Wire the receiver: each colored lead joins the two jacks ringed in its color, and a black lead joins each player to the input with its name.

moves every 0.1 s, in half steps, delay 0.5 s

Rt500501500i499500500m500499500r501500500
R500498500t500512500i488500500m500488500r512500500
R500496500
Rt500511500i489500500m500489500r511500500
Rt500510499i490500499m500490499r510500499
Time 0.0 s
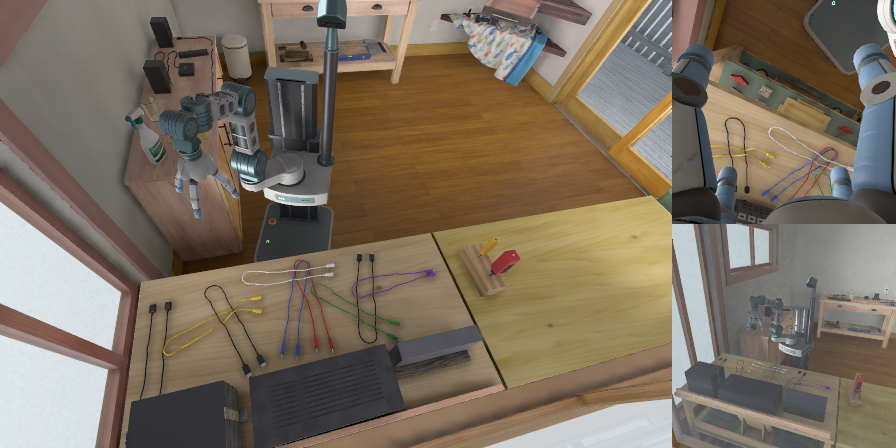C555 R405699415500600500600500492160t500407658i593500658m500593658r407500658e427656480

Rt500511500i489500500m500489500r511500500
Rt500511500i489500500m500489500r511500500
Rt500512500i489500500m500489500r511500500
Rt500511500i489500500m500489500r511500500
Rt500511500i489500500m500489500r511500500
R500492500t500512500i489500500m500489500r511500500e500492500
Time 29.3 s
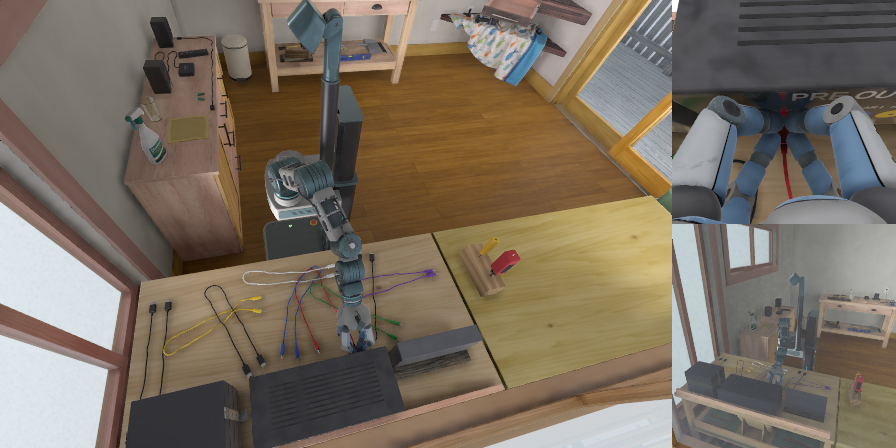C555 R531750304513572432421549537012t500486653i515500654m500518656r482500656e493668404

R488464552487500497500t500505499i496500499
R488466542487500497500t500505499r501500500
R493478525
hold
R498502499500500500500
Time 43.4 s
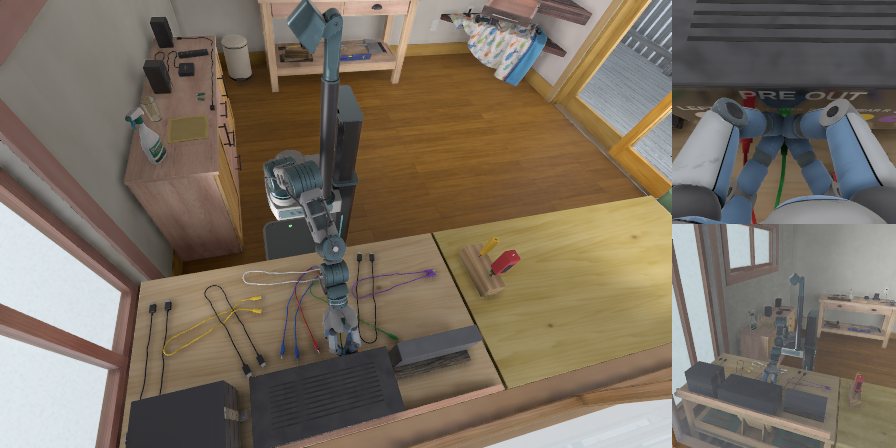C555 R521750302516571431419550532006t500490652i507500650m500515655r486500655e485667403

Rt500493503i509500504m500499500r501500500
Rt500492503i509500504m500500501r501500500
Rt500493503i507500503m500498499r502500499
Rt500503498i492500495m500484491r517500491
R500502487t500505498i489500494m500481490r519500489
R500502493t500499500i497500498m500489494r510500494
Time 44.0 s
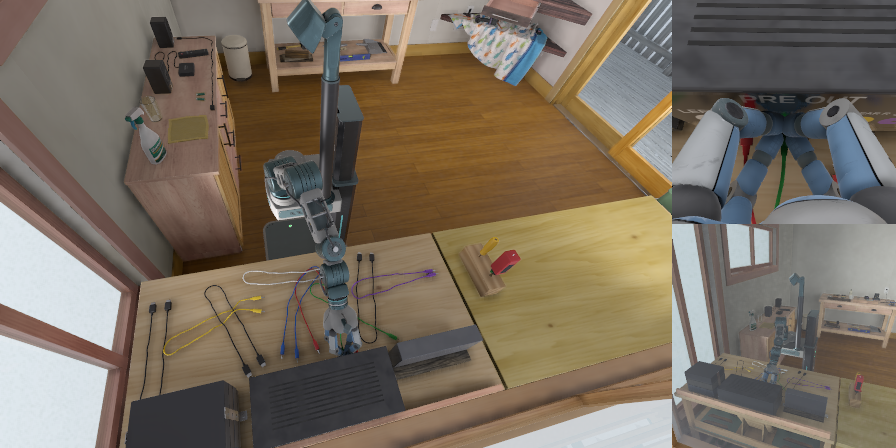C555 R521750301516571432419550532008t500489653i509500652m500516655r485500655e486668403

R500500497t500489504i511500504m500503500r496500500
R500500500t500484505i518500506m500510502r488500502
R500498510t500483506m500511503r487500503
R494498531t500482506i516500506m500511503r487500503
R489492547498502499500t500485505i513500505m500506502r493500502
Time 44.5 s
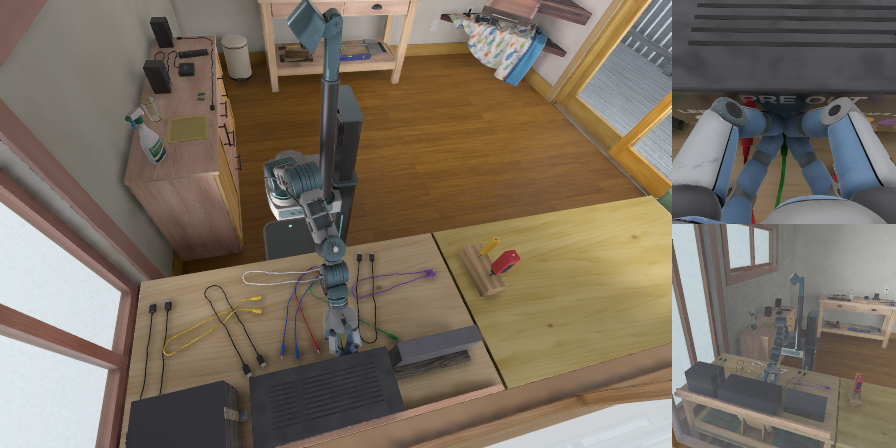C555 R521750301516571431419550532008t500489652i509500651m500516655r486500655e485667403

R488478556496502499500t500494502i504500502m500501501r499500501
R487464553491502498500t500502499i499500500m500499500r502500500
R488462549490500497500t500505498
R490468540491500498500
R495480524
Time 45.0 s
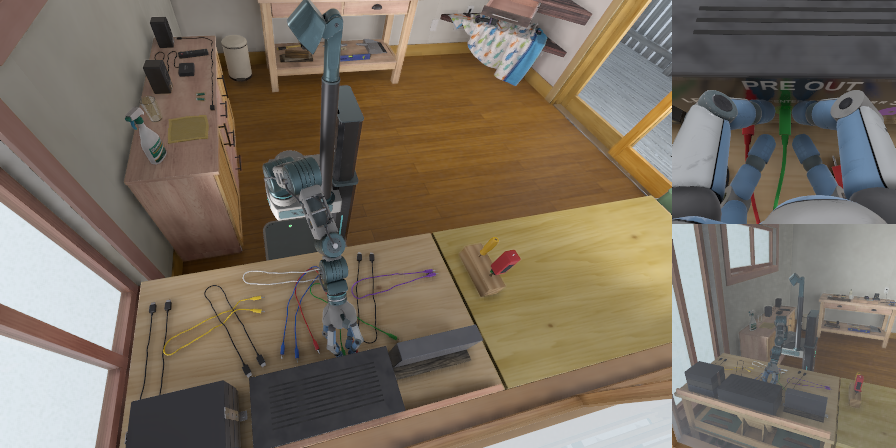C555 R521749306516570430420550532036t500472658i526500657m500527658r473500658e485665405

Rt500501500
hold
hold
R494502518500492500500t500499501i501500500m500501500r499500500
R488504536500484500500t500499500
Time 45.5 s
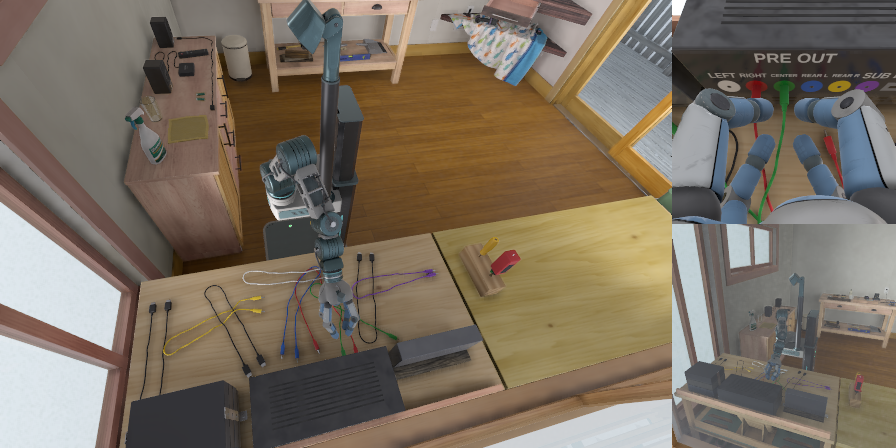C555 R517741318517564425421554528035t500473657i527500658m500527658r473500658e480655417

R480502553500478500500
R480504560503474500500
R477506563503472500500
R477506563503472500500
R480504553502476501500
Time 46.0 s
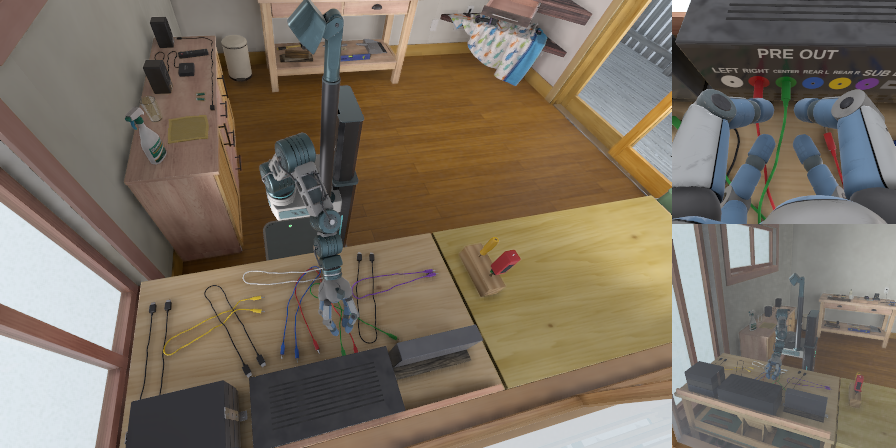C555 R517741320519564426420554526035t500473658i527500658m500527658r473500658e479655417

R487504540502480501500
R493502522
R497500508501496498500
R500500500
hold
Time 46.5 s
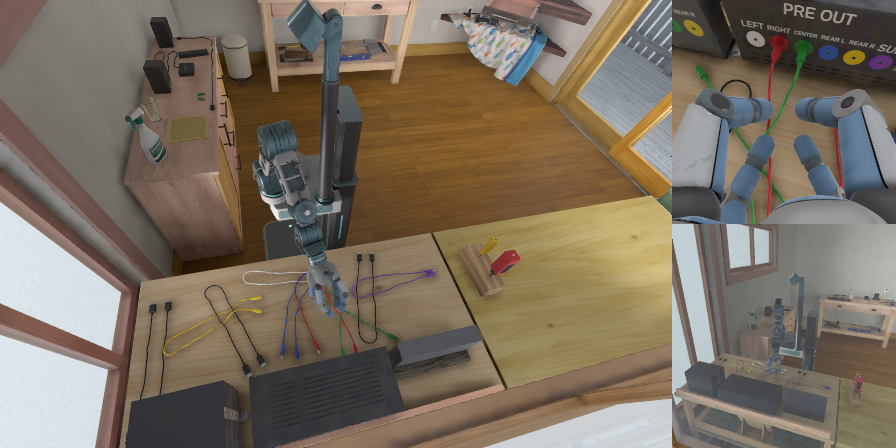C555 R512742336535565433416553508036t500472657i528500658m500528658r472500658e466650425

hold
hold
B499500500
B492500500
B480500500
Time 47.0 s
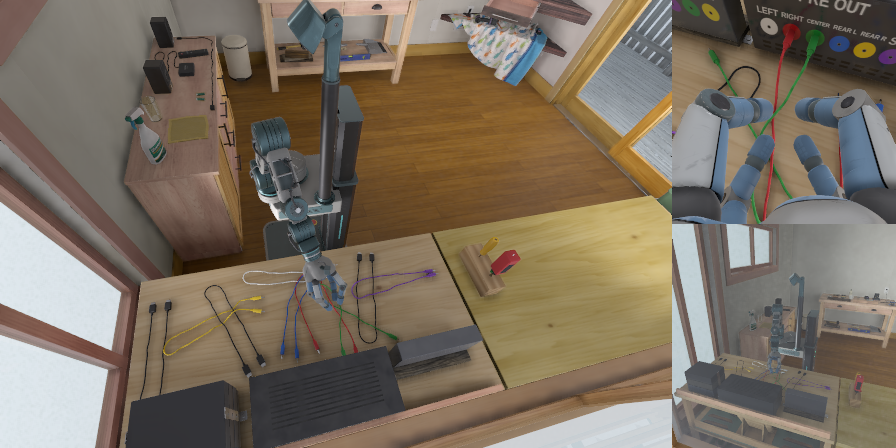C555 R511743340540565436416554502037t500472657i528500658m500528658r472500658e461649427

B466500500
B454500500
B446500499
B442500499
B441500499
B445500499
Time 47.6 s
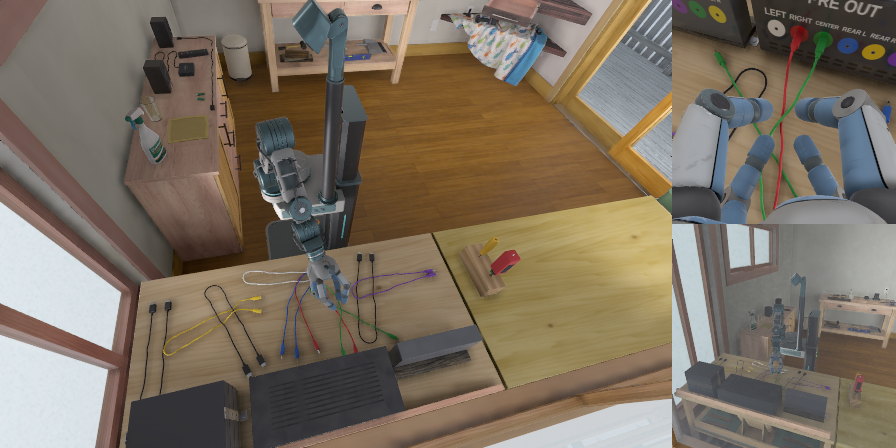C555 R516743341540565436416554502037t500472657i528500658m500528658r472500658e465649428

B452500499
B463500499
B476500500
B490500500
hold
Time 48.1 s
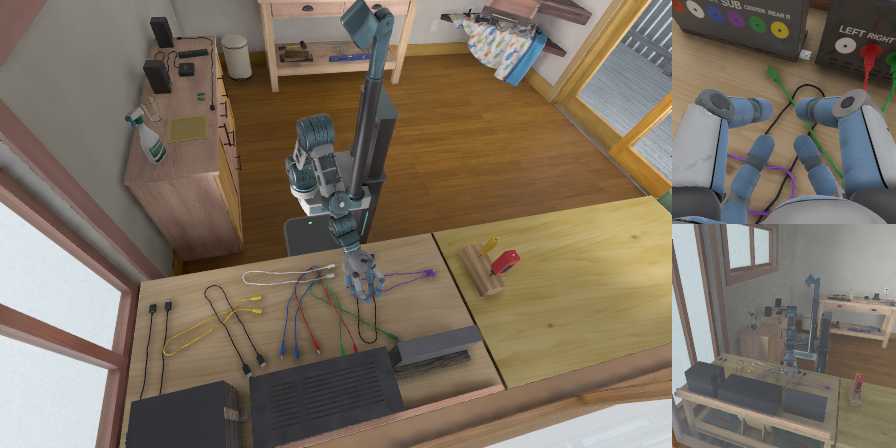C555 R549743348540566436416553502037t500472657i528500658m500528658r472500658e499649435

hold
R505508474500492500500 B499500500
R511516446500484500500
R510520417502476501500
R511518403502470501500
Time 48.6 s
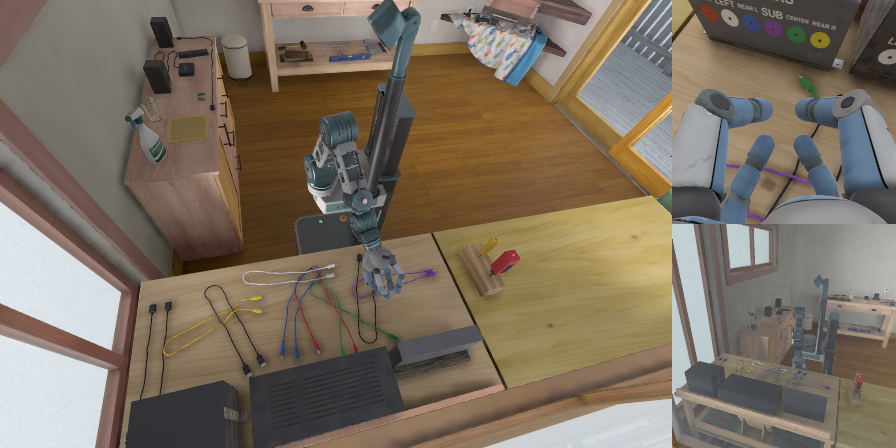C555 R559743350539566436415553503037t500472657i528500658m500528658r472500658e510649438

R512522398500468500500
R516532404500470500500
R511540426500478500500
R506538449500484500500
R504524475
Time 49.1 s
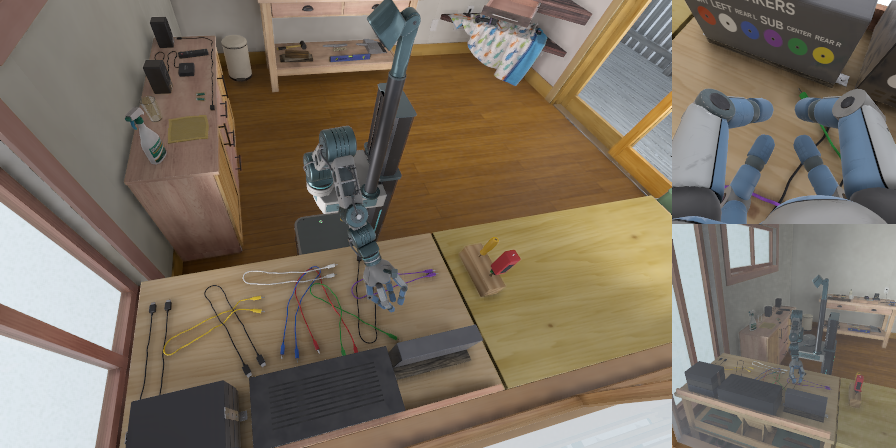C555 R562746336548567443416553490037t500472657i528500658m500528658r472500658e509657424

hold
R500500500498500499500
hold
hold
hold
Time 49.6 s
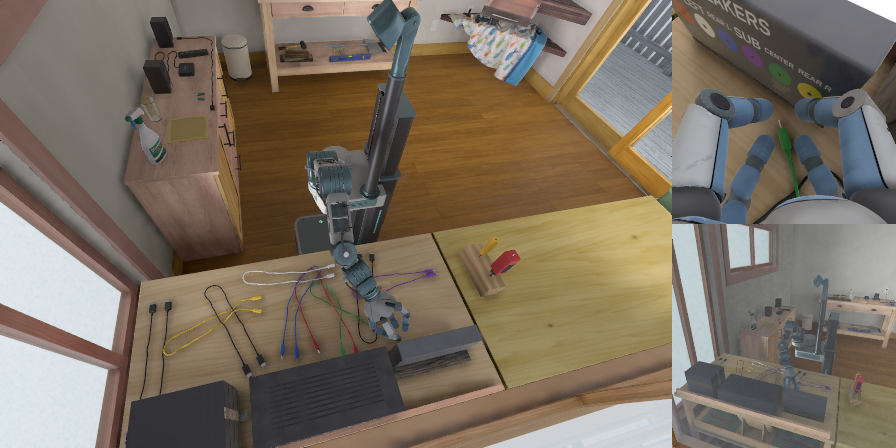C555 R565754319557567453418552476037t500472657i528500658m500528658r472500658e509672408

R502510501503496502500
R500522500505492506500
R500534500507490508500
R500538500505492506500
R500534500502496504500
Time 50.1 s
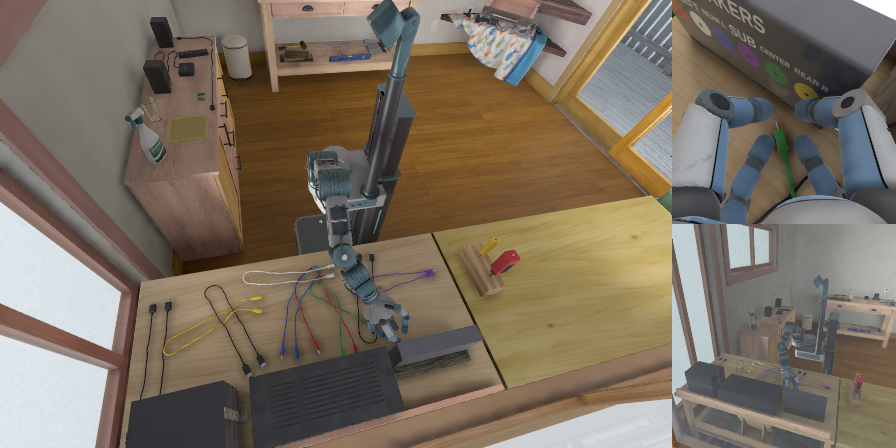C555 R565755319557567453419553475037t500472657i528500658m500528658r472500658e508674407

R502526501t500506500i493500500m500493500r506500500
R500516500t500511500i489500500m500489500
R499510502i494500500m500494500r506500500
R500506500t500505500i494500500m500494500r506500500
R500506500t500501499i497500498m500497498r502500499
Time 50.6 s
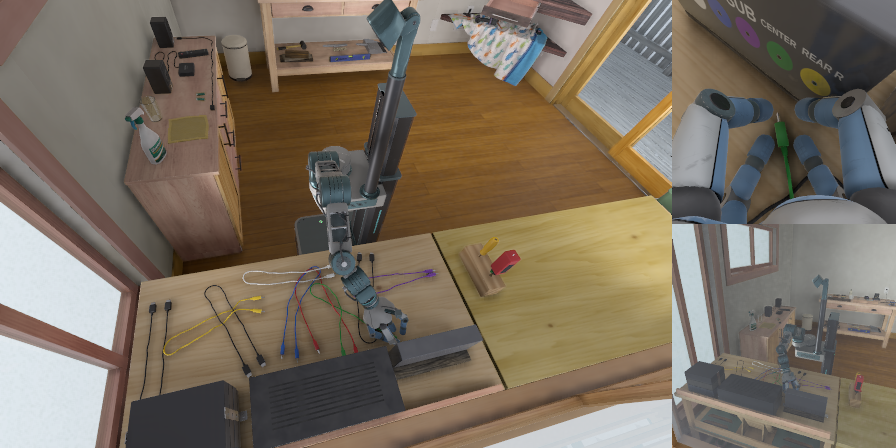C555 R565763319557572460418550472037t500472657i528500658m500528658r472500658e509680403

R500506500t500502498i493500497m500493497r506500497
R500506500t500503498i493500497m500493497r506500497
Rt500503499m500493497
hold
R500504500
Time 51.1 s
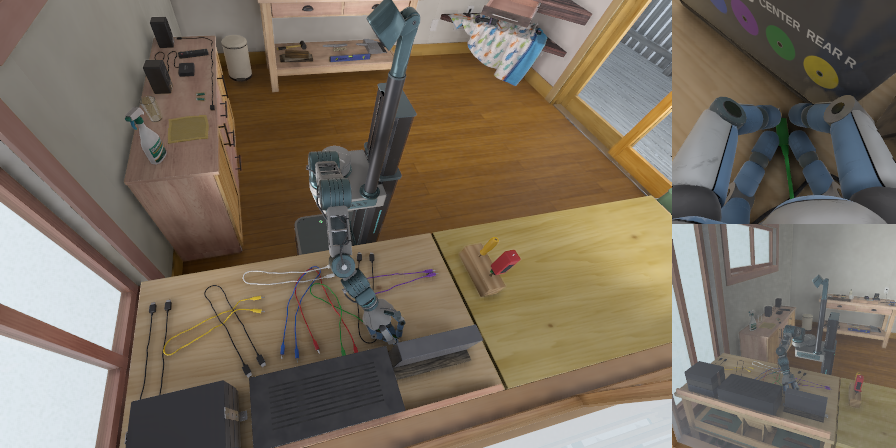C555 R565765319557572459418549472018t500482657i519500658m500519658r480500658e510681402

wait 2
R500480500
R500456500
R500442500
R502450501
R500470500
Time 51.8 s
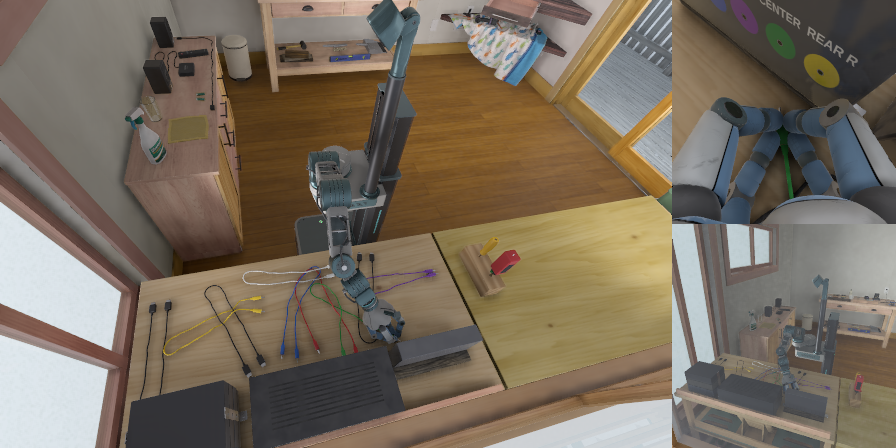C555 R565766319557572459418549472013t500486656i512500655m500518657r481500657e510681402

hold
hold
hold
hold
hold
